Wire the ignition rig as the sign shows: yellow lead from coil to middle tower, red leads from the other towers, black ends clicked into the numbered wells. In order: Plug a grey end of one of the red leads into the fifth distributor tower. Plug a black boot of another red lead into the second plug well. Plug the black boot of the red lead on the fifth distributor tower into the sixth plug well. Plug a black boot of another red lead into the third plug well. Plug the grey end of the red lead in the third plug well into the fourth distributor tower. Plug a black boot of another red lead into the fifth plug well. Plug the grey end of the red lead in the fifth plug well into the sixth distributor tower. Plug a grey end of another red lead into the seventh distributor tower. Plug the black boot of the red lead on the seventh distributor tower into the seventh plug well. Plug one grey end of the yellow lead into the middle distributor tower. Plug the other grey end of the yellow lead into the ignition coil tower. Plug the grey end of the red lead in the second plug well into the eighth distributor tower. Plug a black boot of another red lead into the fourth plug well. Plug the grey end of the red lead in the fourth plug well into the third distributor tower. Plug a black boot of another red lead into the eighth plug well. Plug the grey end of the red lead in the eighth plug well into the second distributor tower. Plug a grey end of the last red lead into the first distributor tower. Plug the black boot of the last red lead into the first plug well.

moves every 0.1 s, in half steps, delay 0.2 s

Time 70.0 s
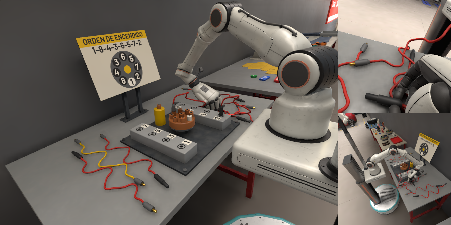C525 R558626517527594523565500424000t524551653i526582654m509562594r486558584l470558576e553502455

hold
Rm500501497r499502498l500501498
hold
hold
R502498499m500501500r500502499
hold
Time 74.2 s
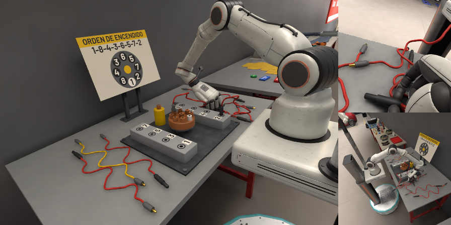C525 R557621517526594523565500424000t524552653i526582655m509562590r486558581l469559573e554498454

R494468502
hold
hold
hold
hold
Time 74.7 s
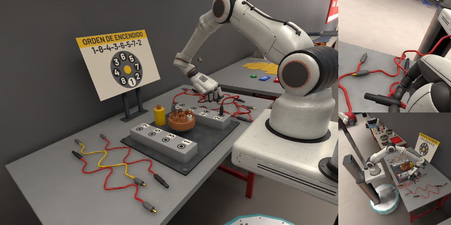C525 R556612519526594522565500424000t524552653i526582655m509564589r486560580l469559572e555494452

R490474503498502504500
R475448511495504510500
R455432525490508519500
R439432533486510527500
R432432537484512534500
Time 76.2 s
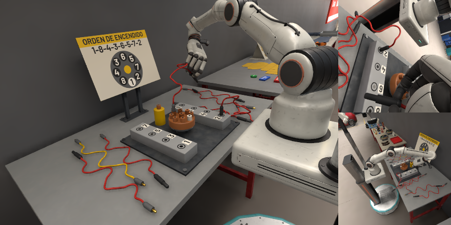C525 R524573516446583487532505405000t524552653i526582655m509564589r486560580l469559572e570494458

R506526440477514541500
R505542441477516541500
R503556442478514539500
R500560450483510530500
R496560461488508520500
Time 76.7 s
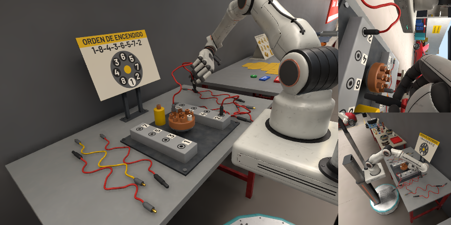C525 R523581502420557482519496402000t524552653i526582655m509564589r486560580l469559572e580489457

R494548474493504511500
R494532484
R498514491
hold
hold
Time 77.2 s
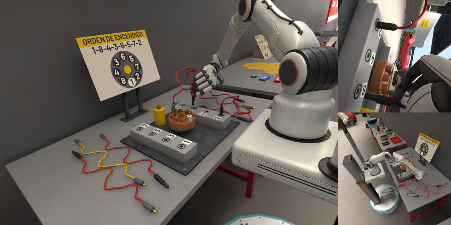C525 R521592496414548482516492402000t524552653i526582655m509564589r486560580l469559572e581494460

R500498497
R500500497
R502508496
R505514493
R503514495498500501500
R503510497
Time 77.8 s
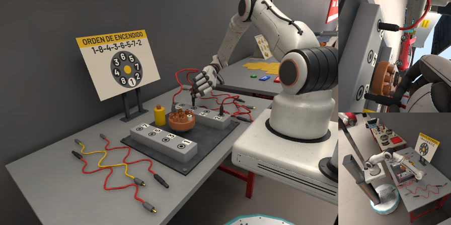C525 R521594496414548482516492402000t524552653i526582655m509564589r486560580l469559572e581495461

R502510499
R500508497
R500504497
hold
hold
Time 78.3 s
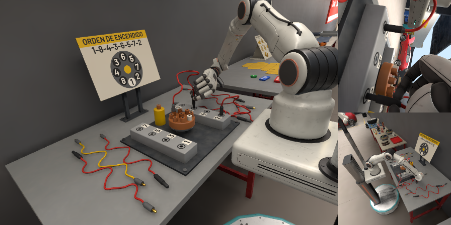C525 R522597496414547482516491402000t524552653i526582655m509564589r486560580l469559572e581497462

hold
R500502497
R499508496
R499510496
R500508497
R502510499
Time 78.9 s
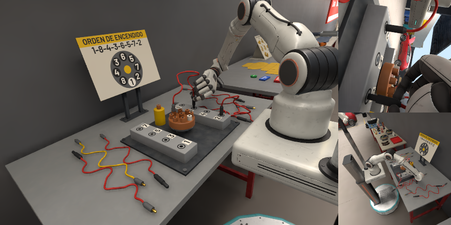C525 R522598495414547482516491402000t524552653i526582655m509564589r486560580l469559572e581498462

R500512497
R500510497
R500510497
R500514497
R499516496
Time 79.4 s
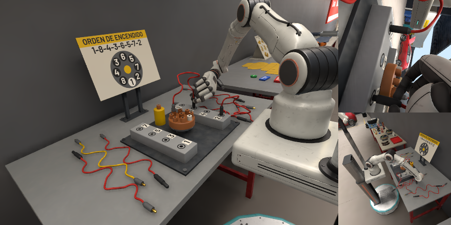C525 R522600496414547482516491402000t524552653i526582655m509564589r486560580l469559572e580500463

R500518494
R500516494
R499516496
R499518496
R500522494
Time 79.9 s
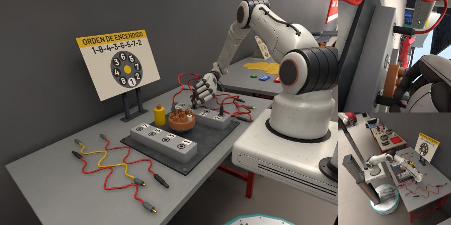C525 R522603495414548482516491402000t523552653i526582655m509564589r486560580l469559572e580501464

R499526493
R499528493
R499528490
R499528490
R499498498500500500500
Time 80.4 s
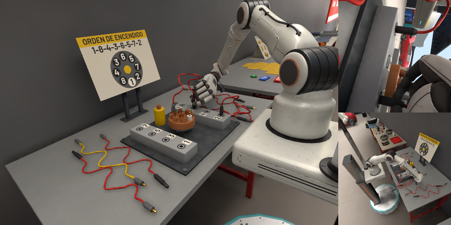C525 R522604495414548482515491402000t519553651i526583655m509564589r486560580l469559572e580502464

hold
hold
R500502497
hold
hold
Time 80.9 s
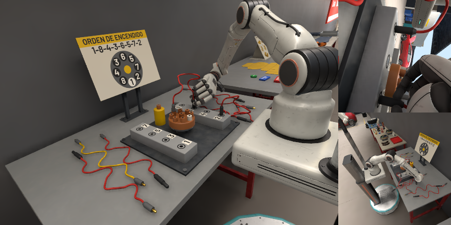C525 R522604495414548482515491402000t520553652i526583655m509564589r486560580l469559572e580501464

hold
R500500494501498502500t504513494i503486493
R500498494t500499500i500499500
Ri500501500
Rt500499500i499502500
Rt501499500i500502500
R500496497t501499500i500502500
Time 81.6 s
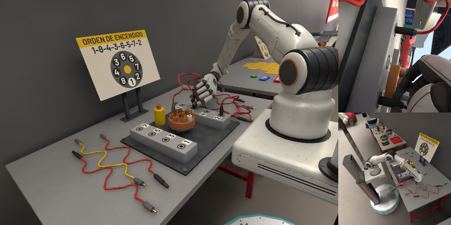C525 R522604495414548482516492402004t519549652i525585656m509564589r486560580l469559572e580501464

R503496497t502492501i499508500m500499506r500500504l501498504
R509494498t504490502i499507500m500499508r500498505l500498505
R517492501t504492502m500499508r500496506l501498508
R524488503t503498501i500501501m499500508r500498508l501499506
R531486505m499499507l500500504
R532486504t500501500m500499506r500501505l500500502
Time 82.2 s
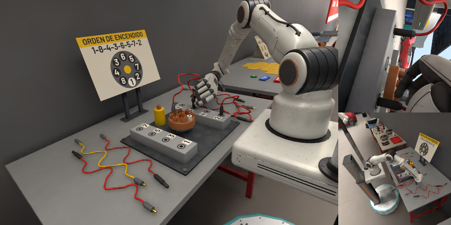C525 R524603496414548482516492402017t524540654i525592656m509563598r486557586l469556579e582500463

R520492502m500500503r500500503l500500502
R507498499m500500502r500500503
Rl501500502
R500498497l501499501
R503494497l501499501
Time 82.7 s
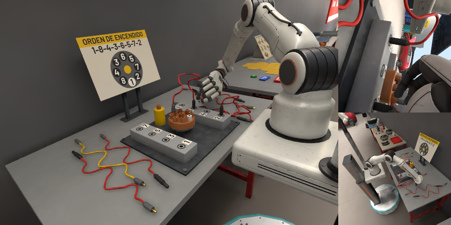C525 R530601497414548482516492402016t524540654i525592657m509562605r486557593l469556583e584500463

R521474500
R541450505503502500500
R542416503510504502500
R533392498515504505500
R522390495527498514500
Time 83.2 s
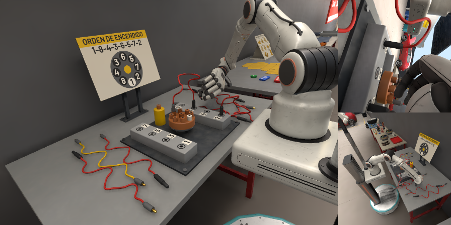C525 R535593498414548484515494401016t524540654i525592657m509562605r486557594l470555584e589491459

R515402493538490523500
R508412491543484526500
R504418492543482526500
R497424490543482526500
R494430487544480523500
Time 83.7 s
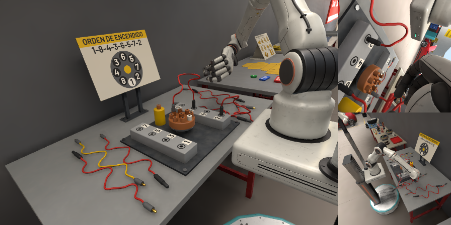C525 R540565497407535493518529406016t524540654i525592657m509562605r486557594l470555584e592471443

R490432485542478522500
R484438485542476522500
R477442483542474522500
R472448479541472520500
R468454478538470520500
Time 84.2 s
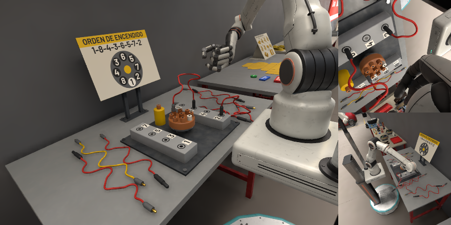C525 R536544493403516482524572435016t524540654i525592657m509562605r486557594l470555584e591461429

R464460476537468521500
R458468472535468520500
R454474471534466521500
R451480471534464521500
R451486471532464520500
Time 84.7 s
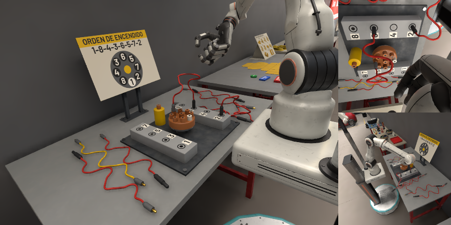C525 R527534486409509459523592468016t524540654i525592657m509562605r486557594l470555584e588457422

R450492469531464521500
R449494467529464522500
R449498467528464524500
R449500467528462524500
R449504467528462524500
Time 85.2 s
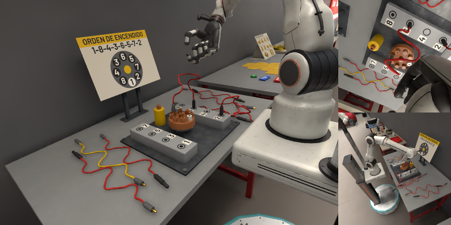C525 R514531476428508431507600503016t524540654i525592657m509562605r486557594l470555584e583457421

R450506466527464522500
R449506465527464522500
R453506466525466523500
R473504478514480514500
R492500491
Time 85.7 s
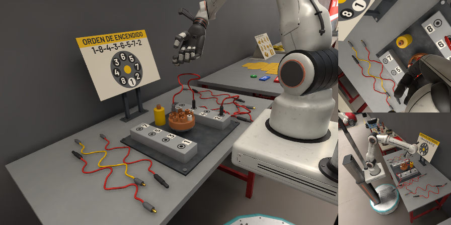C525 R500533466456515411479594526016t524540654i525592657m509562605r486557594l470555584e576459421

R503498497501502502500
hold
hold
hold
hold
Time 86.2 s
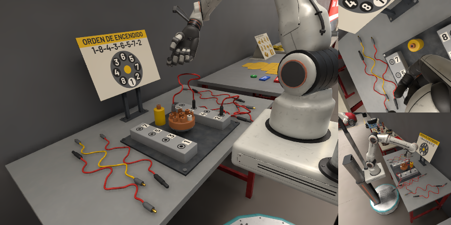C525 R498534464460517410473592529016t524540654i525592657m509562605r486557594l470555584e576458421

R503500500
hold
R503498500
hold
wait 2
R479504481512484511500
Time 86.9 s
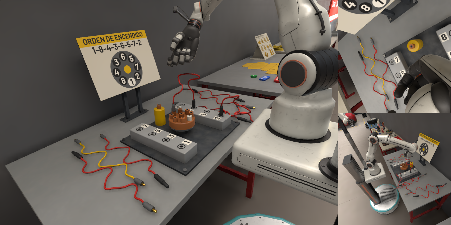C525 R499534464460517410473592529016t524540654i525592657m509562605r486557594l470555584e576459421

R456512464522466520500
R447516456525460526500
R450516456526460528500
R454518455523462527500
R453520451525462529500
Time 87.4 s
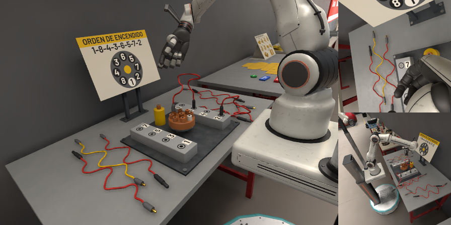C525 R488539455486530406445577533016t524540654i525592657m509562605r486557594l470555584e570460421

R453524448525464529500
R457528447523464530500
R459532443523464530500
R461536441522464529500
R466542435520464530500
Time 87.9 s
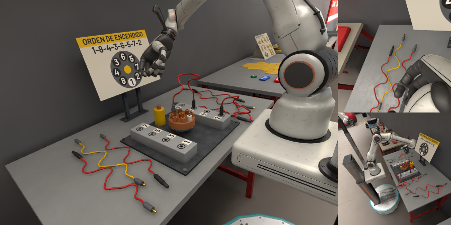C525 R478547442508548412419554522016t524540654i525592657m509562605r486557594l470555584e563461419

R470548431520464533500
R476556426520462533500
R484564422522462532500
R493572417520464530500
R500578413520464530500
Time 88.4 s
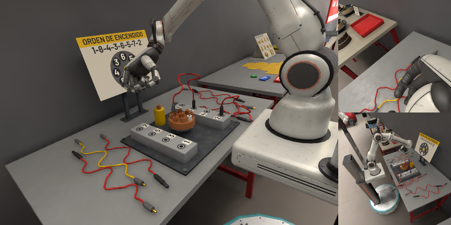C525 R470563424521567429403525495016t524540654i525592657m509562605r486557594l470555584e557462415

R508586414519462528500
R517590412518462527500
R525592416518464524500
R532592420515462521500
R535594423514460520500
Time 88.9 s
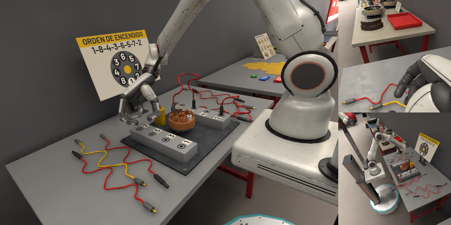C525 R473590399525585454409504458016t524540654i525592657m509562605r486557594l470555584e550463410

R535594431513464515500
R531588447509476511500
R524574466505488506500
R517554483
R512538490
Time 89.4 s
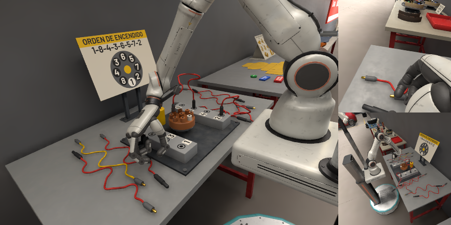C525 R481614386526591468422500437016t524540654i525592657m509562605r486557594l470555584e539470408

R507518496498500501500
R503504500
hold
R503498500
hold
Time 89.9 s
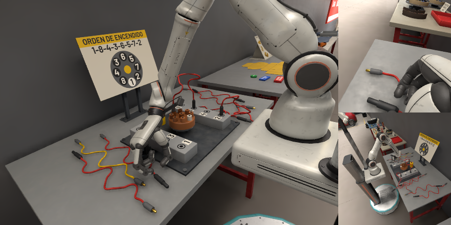C525 R481618385526591467422499437016t524540654i525592657m509562605r486557594l470555584e536473409

hold
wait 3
R495516497
R489534493501498502500
R495538491
R505528490
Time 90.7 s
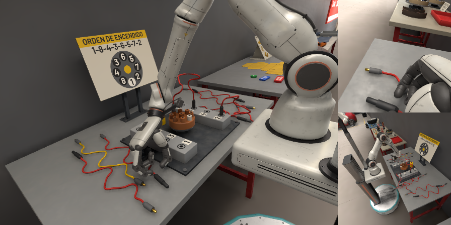C525 R480622384526591467423499437016t524540654i525592657m509562605r486557594l470555584e533476410

R508518494
R505510496i499501500
R503504497
R504502499
hold
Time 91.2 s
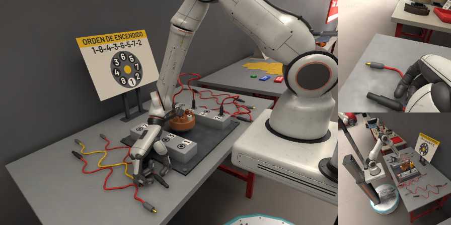C525 R481627382525591468423499437015t524541654i524592656m509562605r486557594l470555584e531478410

hold
Rt500505500i500495500
hold
R503500500
Rt500502501i501495501
hold
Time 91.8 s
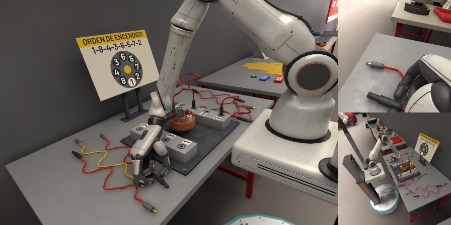C525 R481627382525591468423499437008t525545654i525588656m509561605r486557594l470555584e531478410

Rt500502500i501495500
Rt499503500i500495500
Ri500495500
Rt500499501i500499500
Rt501509496i502490495m500500498r500500498l500500499
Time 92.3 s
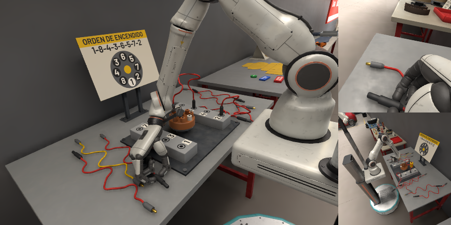C525 R481627382525591468423499437003t525547655i526582657m509561605r486557594l470555584e531478410

Rt503520490i504481488m500500495r500500496l500500496
Rt503528484i505474482r500500496l501501496
Rt503523488i505479486m500500495r500500496l501501496
Rt502520491i504481489m500500496r500500496l501501496
Rt502516494i503484492m500500496r500500496
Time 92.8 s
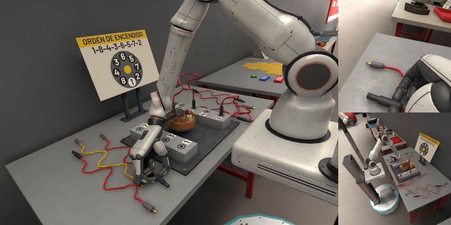C525 R481627382525591468423499437000t525550653i526580656m509562599r486557589l470556580e531479410

Rt501512496i502488494m500500496r500501496l500501497
Rm500500496r499501496l500501497
R503482500m500500496r499501496l500501497
R502454499503502500500m500500496r499501496l500501497
R499430496513506500500t502514494i503486493m500501496
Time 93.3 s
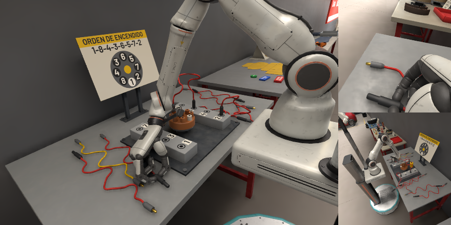C525 R481626382525591468423499437000t524549654i526580656m509562593r486558583l470558575e531478410

R497422490526510496500t502517492i503483491r500502498l500501498
R491426487532512494500t503521490i504479488m500502498
R491438487533510493500t504524488i505477486r500502499
R491448489532508491500t504527486i505475483r499502499
R491454492529506491500t504528485i505474482
